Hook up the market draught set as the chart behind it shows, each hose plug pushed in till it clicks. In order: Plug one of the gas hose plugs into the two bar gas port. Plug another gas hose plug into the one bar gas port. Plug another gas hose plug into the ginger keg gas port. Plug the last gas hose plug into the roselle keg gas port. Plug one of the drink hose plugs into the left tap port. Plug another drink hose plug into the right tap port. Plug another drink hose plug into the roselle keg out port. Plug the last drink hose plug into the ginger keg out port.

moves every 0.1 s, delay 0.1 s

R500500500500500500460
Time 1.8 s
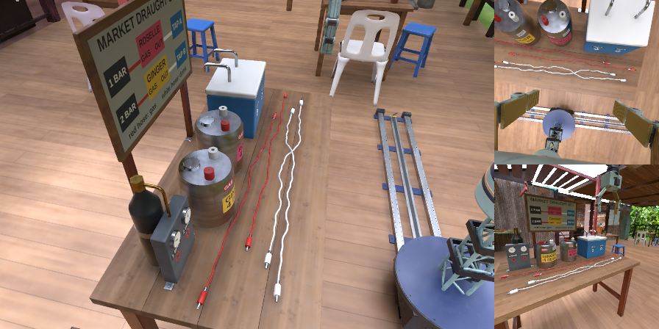C543 R568600502500600500522500598176e652443461

R497504495499498501460
R491511486498495501460
R485518476497491502460
R481524469496488503460
R480527465495487504460
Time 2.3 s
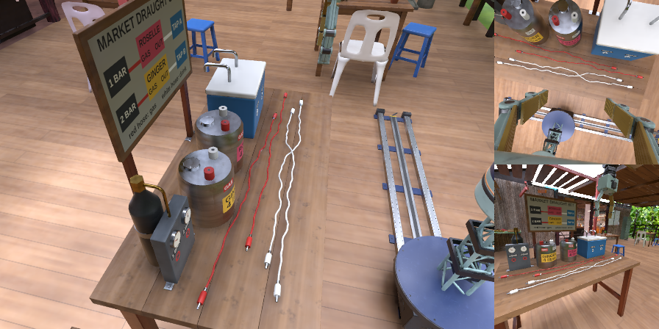C543 R561608490498600495506505600121e646446460

R478529462495486505460
R477530461494486506460
R477530461494486506460
R478530461494486506460
R478530460494486506463
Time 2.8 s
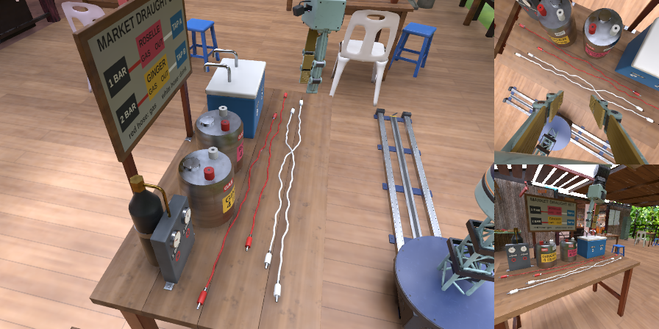C543 R548625468493599485479513597049e633455457

R479529461495486506500
R479530461495486506500
R479530460494486507500
R479530460494486507500
R479530460495486507500
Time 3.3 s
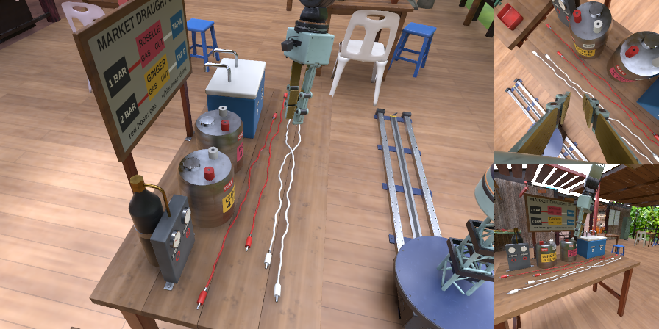C543 R538640449490596476455517587034e618467452

R479529459495486507500
R480529460494486507500
R481530461494486508500
R481531460495487508500
R481530460495487508500
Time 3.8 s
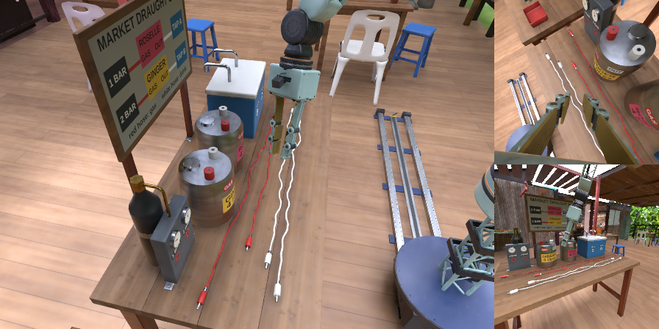C543 R526658424488593465429517568034e604482445

R480530460495486508500
R480531460495486509500
R481531460495486509500
R481531461494486509500
R481532463494486510500
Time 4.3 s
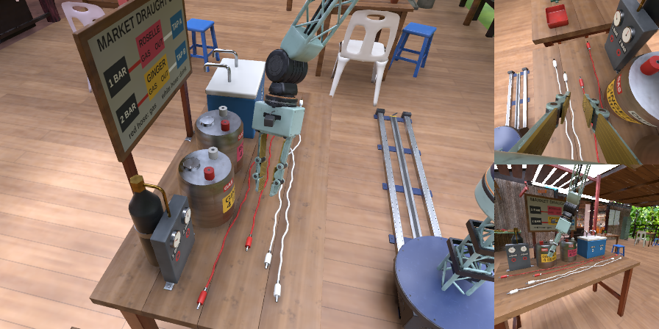C543 R516676403488588454411511544034e591500437

R480532464494486511500
R482528470494487510500
R484524478495489509500
R488517486496492507500
R493511492497495505500
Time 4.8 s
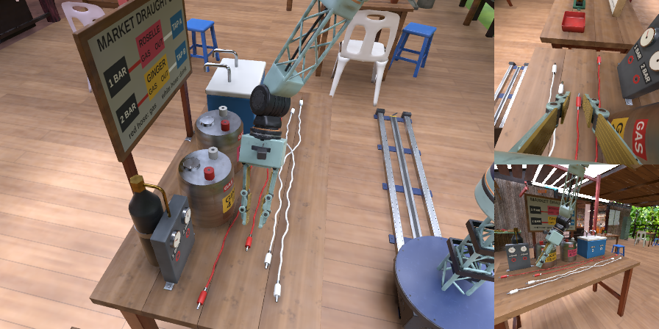C543 R508688390489583446403502524034e582519432

R496505497
R499501499498500502500
hold
hold
R499501500
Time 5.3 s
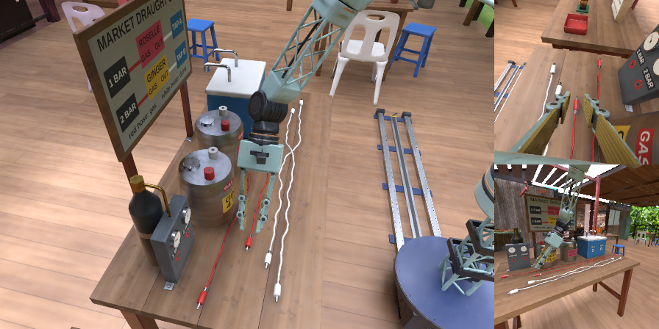C543 R507690389487582444402500522034e581521433

R499511501
R498522501500499500500
R498531501
R498532501
R500525501500500501500
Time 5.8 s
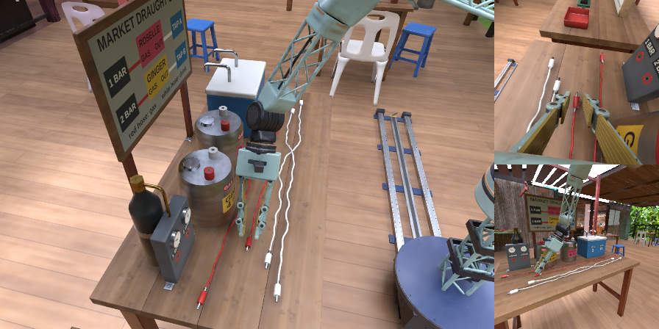C543 R507703390489582443402501520034e577532433

R500516500
R500509500
R499505500
hold
hold
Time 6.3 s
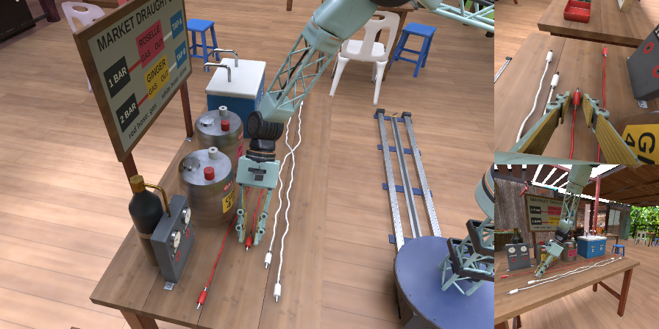C543 R507707390488582443402500520034e576536434

hold
R500502500501500500490
R500502500501500500490
R500502500500500500490
R500502500500500500474
hold
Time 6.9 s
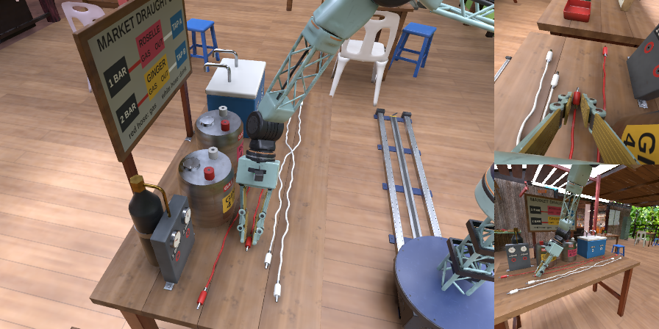C543 R507707390488582444402500521017e576536434

hold
hold
hold
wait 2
R500491499
R500482499501502499500
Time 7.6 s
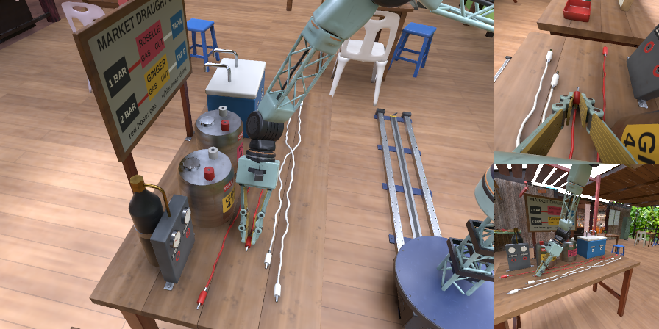C543 R507706390488582444402500521016e576534433

R499481498505506497500
R498489496509509495500
R497492493511512494500
R496490493511513494500
R493489493512514495500
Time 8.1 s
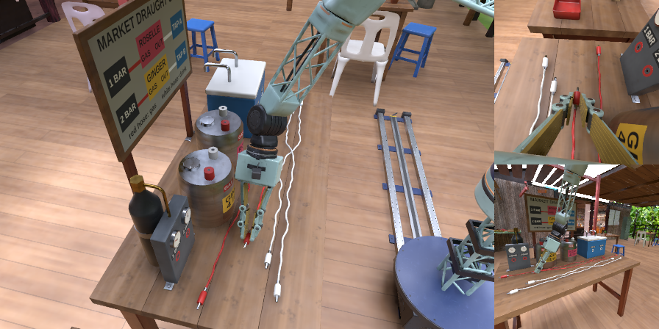C543 R506699388486588455407503536016e580523424

R492491493512514495500
R491491493511514497500
R490491493510514498500
R490492494509514499500
R490493494508513500500
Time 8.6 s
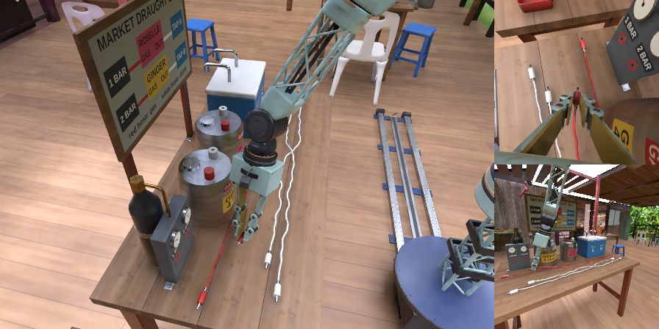C543 R501694384483596475420501560016e583516410

R490493494507513501500
R490493495507513502500
R490494495506513502500
R491495495505514503500
R491496496505514503500
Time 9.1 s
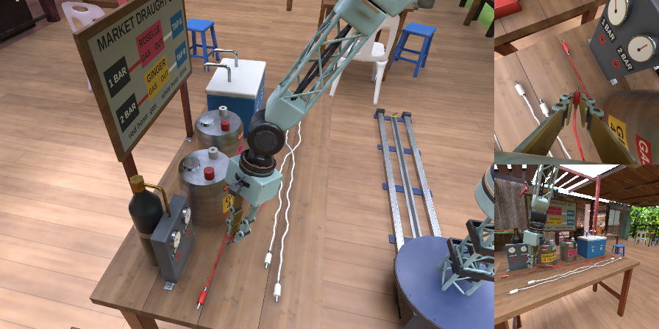C543 R496690381478597490437493577016e585514400

R491496495504513504500
R491496496504513504500
R491496496503513505500
R491497496503513505500
R492498496503513505500
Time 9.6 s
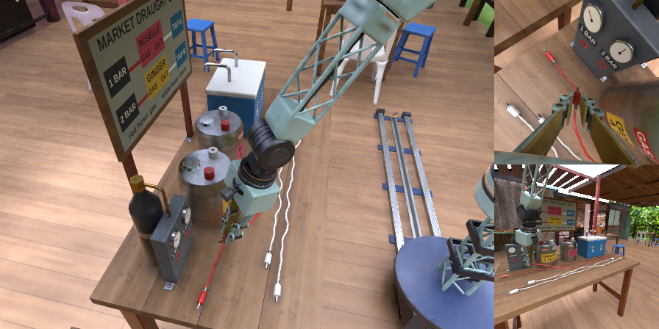C543 R491688379470595503461485591016e587514392

R493498496502513506500
R493497497502513506500
R493497498501513506500
R494498497501512507500
R494499497501512507500
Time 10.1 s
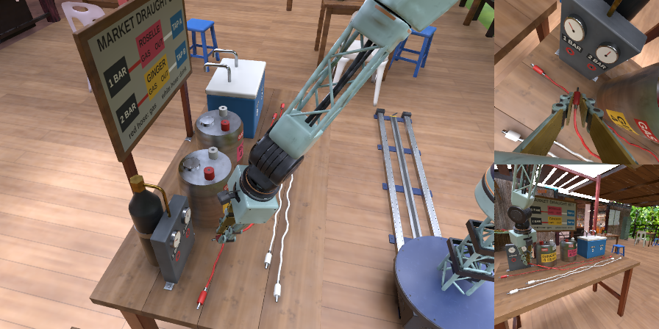C543 R488687377462592512485481597016e588515385

R494498497501512508500
R495499498501512508500
R496498498501512509500
R496499498500511509500
R496499499500510509500
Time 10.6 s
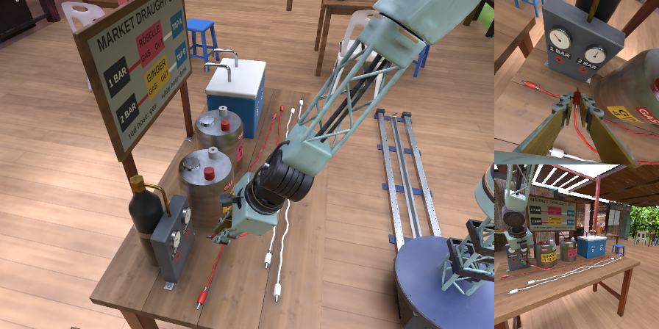C543 R486686376454586521508481598016e589517378

R497499500500508508500
R498500500501506506500
R499501500501504504500
R500500500500502502500
R500500500
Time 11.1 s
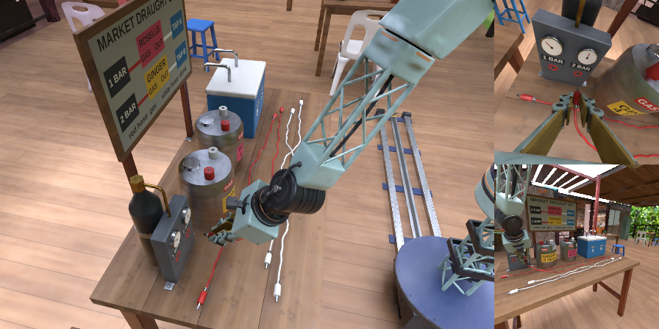C543 R484686376447581526521483596016e589519374

hold
hold
hold
R492500500
R484501500
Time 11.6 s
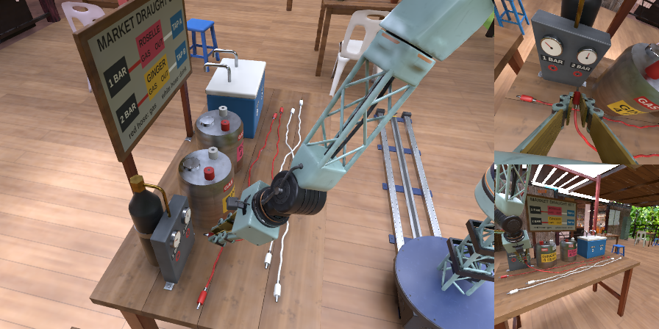C543 R484686376447581526521483596016e589519375

R482501500
R484499501
R487499501
R489500502
R492500501
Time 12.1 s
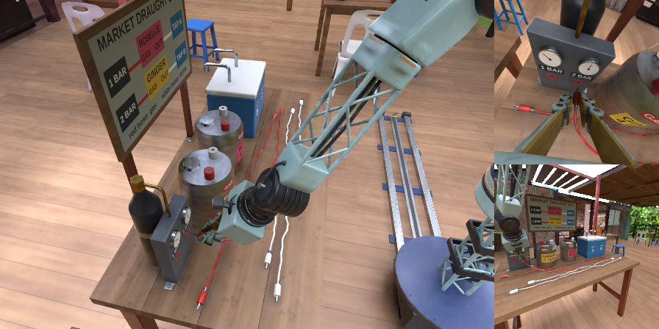C543 R475687377448581526521483596016e587524376

R493499501
R494500501
R494500501
R494499501
R494500501
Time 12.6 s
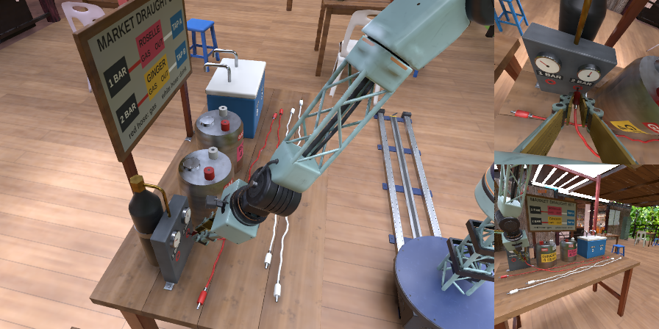C543 R472687377448581526521483596016e586525377

R494500501
R493500501
hold
hold
hold
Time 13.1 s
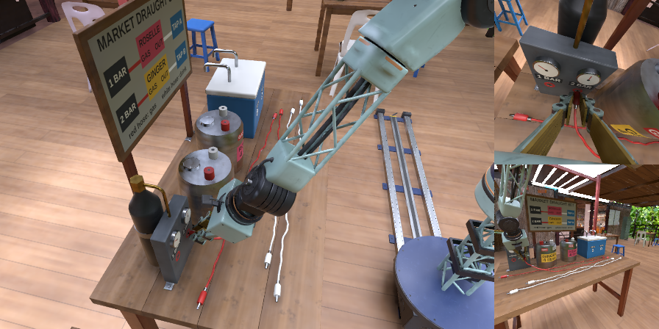C543 R470687378447581526521483596016e586526377

R495500501500499502500
R492500501500499502500
R490499502501499503500
R489499502
R489500502
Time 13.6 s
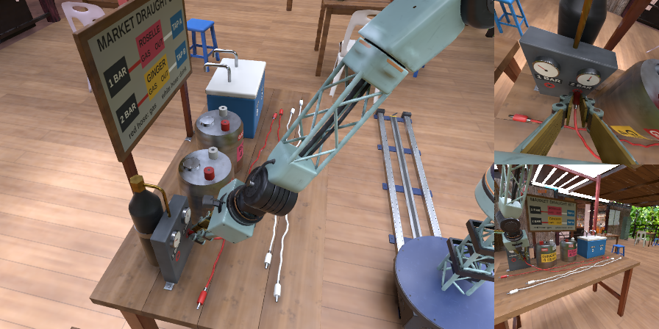C543 R469687378446580527521482596016e585527377

R490499502
R490500502
hold
R494500501500500501500
R497500500499500501500
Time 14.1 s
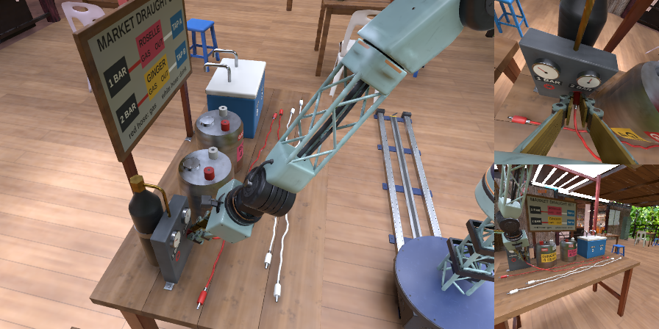C543 R469687378447580526521482596016e585527378

R498500500
R498500501500500499500
hold
hold
R498500500500500500517
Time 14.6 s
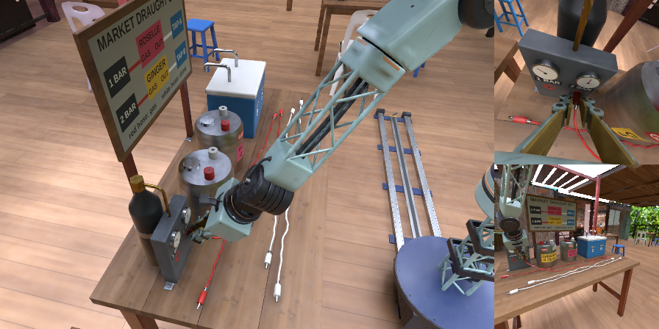C543 R469687378446580526521483596016e585527378

hold
hold
hold
R501499500
R509492497
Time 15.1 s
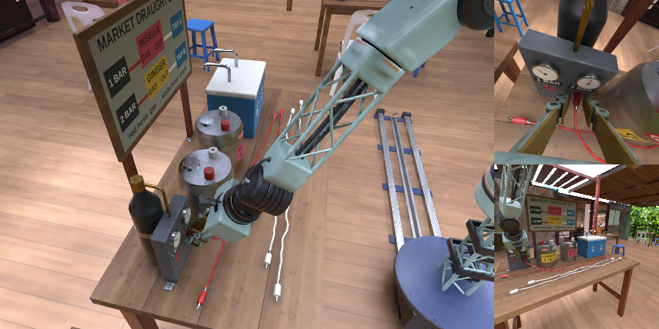C543 R469686378447581526521483596033e585527378

R517485494
R522479490501498498500
R522480487502495495500
R516487486502492492500
R508494486501490490500
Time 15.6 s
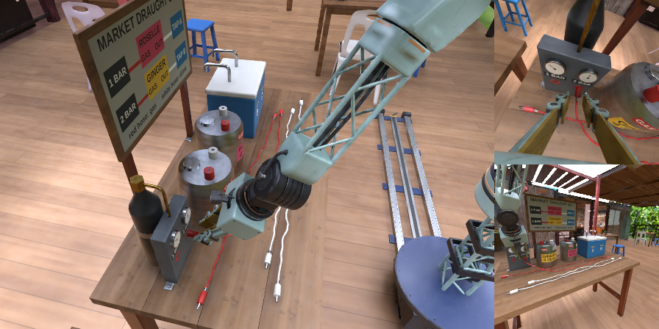C543 R479677372449583523512480597033e591515376

R502500486501488490500
R500501485501487491500
R500502484500487491500
R498505484499487492500
R498506484498486493500
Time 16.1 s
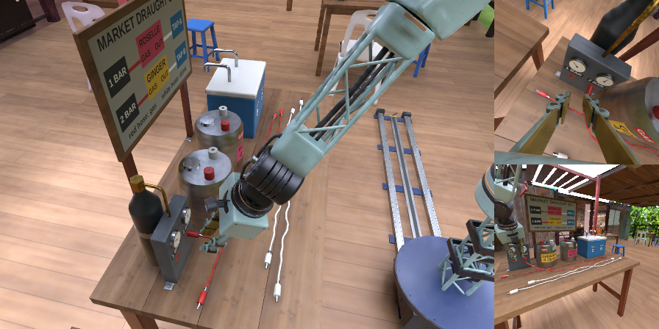C543 R479678365458589516489478597033e590516377

R498506484498485493500
R499506485497485494500
R499507485497485494500
R499508486496485495500
R500509486495485495500
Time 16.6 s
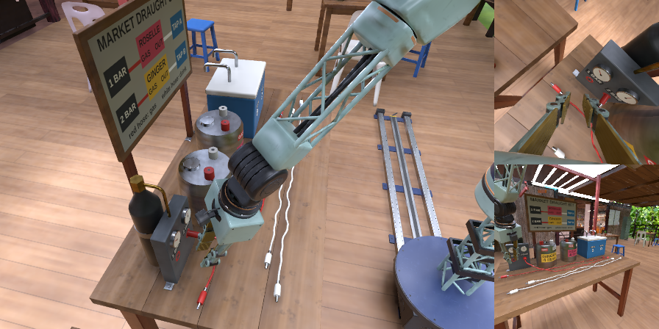C543 R478681356466594503460483590033e587520379

R500507487495484496500
R500507488494484496500
R500508489493484496500
R501508490493484497500
R500507491492483499500
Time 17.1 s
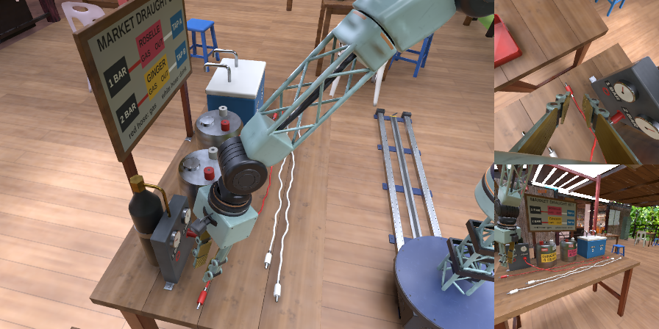C543 R478686349475596485433494574033e584526384

R500507492490483500500
R499508494489484501500
R499507495489484502500
R498505497489484503500
R497504499488484504500
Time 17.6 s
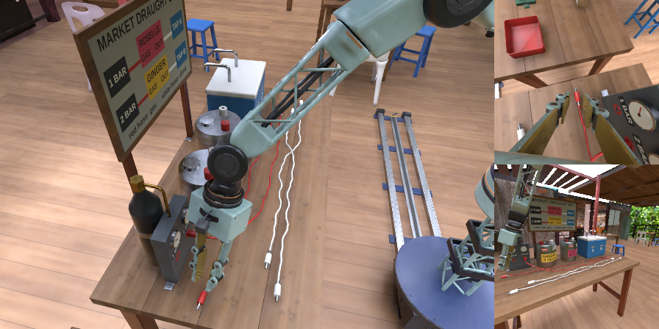C543 R478689345481591464413501550033e580532393

R496504501488485505500
R496502501489487505500
R496500501491490504500
R497501501493494503500
R498502501496497502500
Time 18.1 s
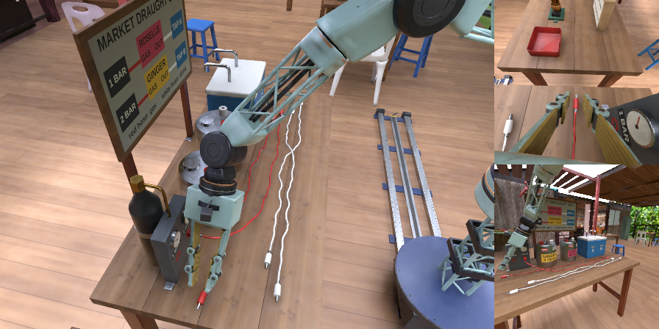C543 R476690345484584448405500531033e576540402

R500500501498498501500
hold
R500500500499500500500
R500500500
hold
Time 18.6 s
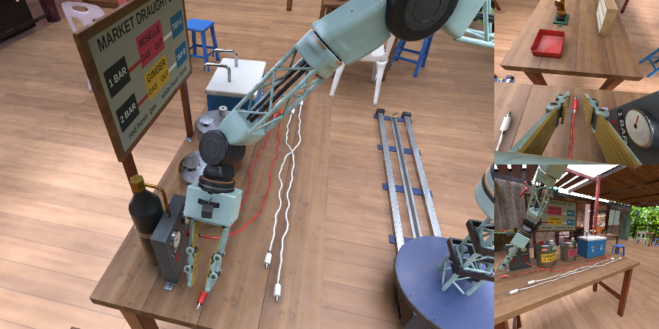C543 R475690346484582445404500528033e576541403

R500504500
R500513500
R499523500
R499530500500499500500
R499529500
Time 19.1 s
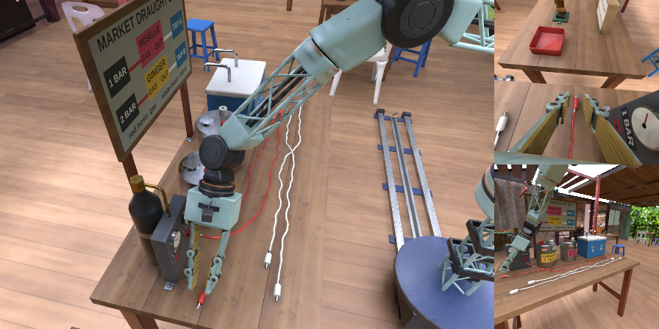C543 R475699346485582445404501527033e574549403

R500522500
R500513500
R501507500
R500504500
hold
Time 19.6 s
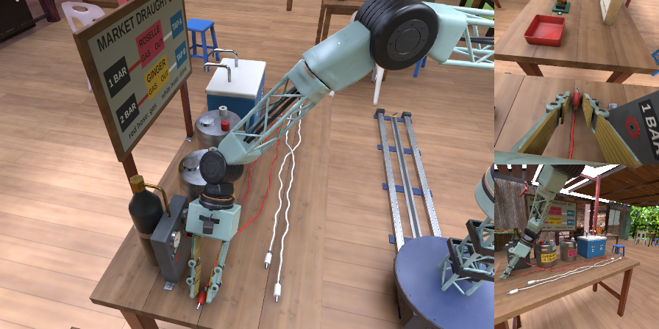C543 R475706346485582445404500527033e573555403

hold
R500500500500500500467
hold
hold
hold
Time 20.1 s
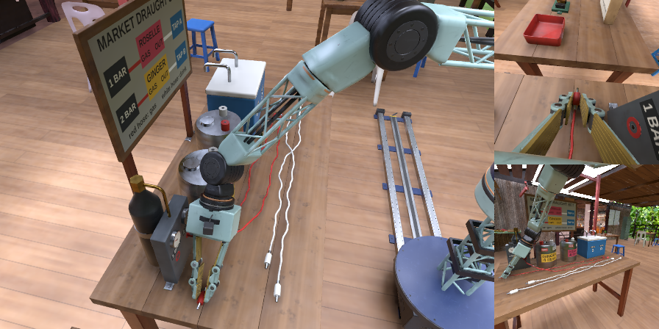C543 R475706346485582445404500527017e573555403

hold
hold
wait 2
R500489500
R500477500500501500500
R502472500502504499500
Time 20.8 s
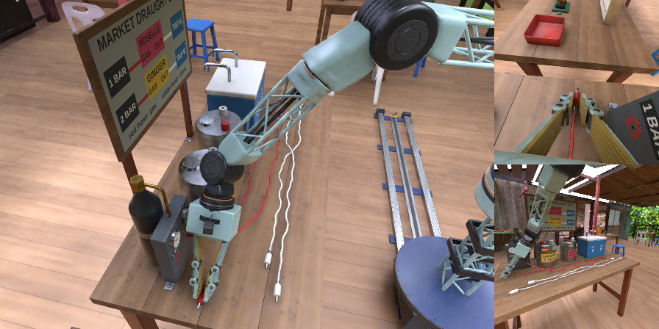C543 R475701346483581444404500528016e573551403

R504477499505507497500
R504483498507511496500
R503487499509514495500
R502492500509516496500
R501493501509516497500
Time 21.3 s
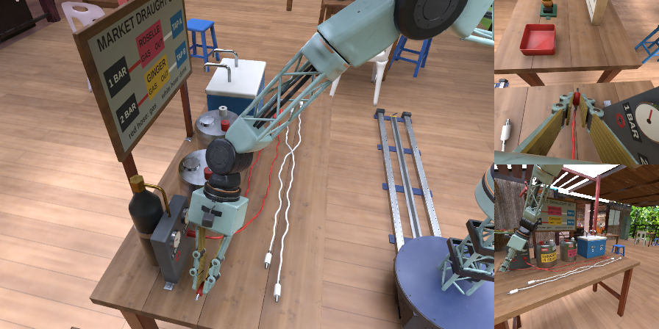C543 R476693345479587456411501546016e578535396

R500493502509517498500
R500494502509517498500
R500496503508516499500
R500496504507516500500
R500497504506516501500
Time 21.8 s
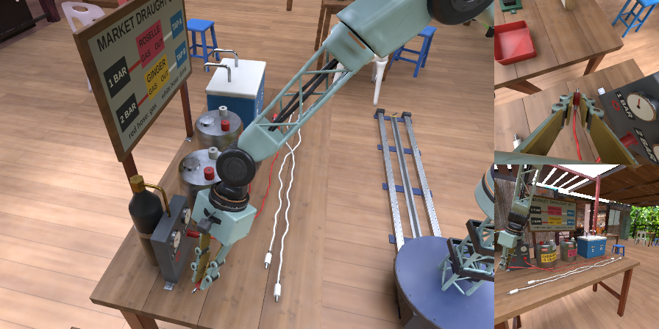C543 R477690347471592475429497571016e583527387

R500497504505515501500
R500498504504514501500
R500498504504513501500
R500498505504513501500
R501498505503513502500
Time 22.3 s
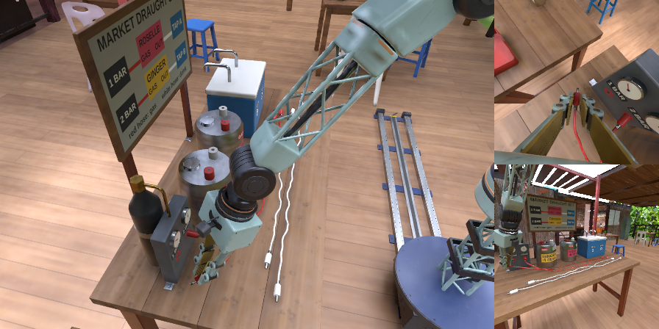C543 R477688349464593490452491587016e585524380

R501498505503513503500
R501499505503514503500
R501499505503514502500
R502499505502513503500
R502499506502513504500
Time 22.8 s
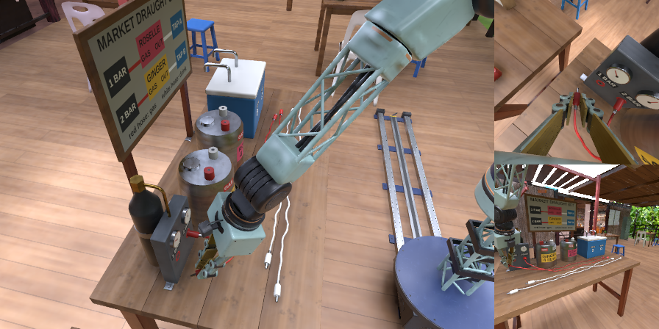C543 R478687352459591501473487596016e588522375

R502499506503513504500
R502499506503513504500
R502499506503514505500
R502500506502514507500
R503500505502514508500
